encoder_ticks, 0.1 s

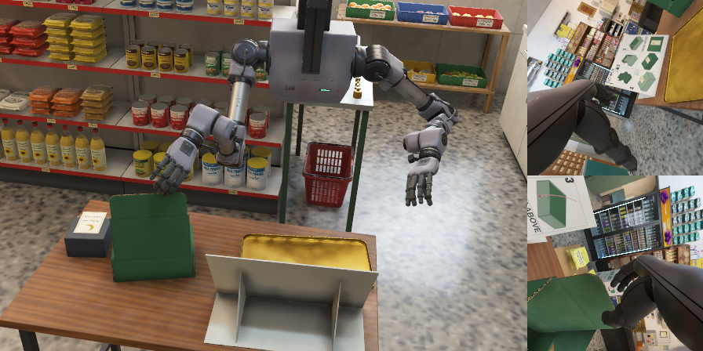R joints 36 4 101 -17 -78 -28, 641 -389 324, 29 -60 -75, 96 20 21, 46, tips 15 17 125, 23 77 125, 5 77 125, -14 78 122, -34 77 109. L joints -19 54 133 26 -35 -5, 480 345 223, 61 14 -78, -65 66 -38, 96, tips 15 12 123, 26 -105 124, 5 -106 125, -16 -106 122, -40 -102 103. Torso joints 451. Base. Camera 1900 -87 1137, -86 -3 -52, -5 100 4
2463,2099,3193,1856,1156,1724,46,15,17,125,23,77,125,5,77,125,-14,78,122,-34,77,109,1837,2660,3559,2340,1648,1991,96,15,12,123,26,-105,124,5,-106,125,-16,-106,122,-40,-102,103,451,0,0,2048

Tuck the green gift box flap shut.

2457,2114,3170,1868,1183,1735,36,15,22,125,23,72,125,5,72,125,-14,73,122,-34,73,109,1837,2661,3559,2339,1648,1992,96,15,12,123,26,-105,124,5,-106,125,-16,-106,122,-40,-102,103,451,0,0,2048
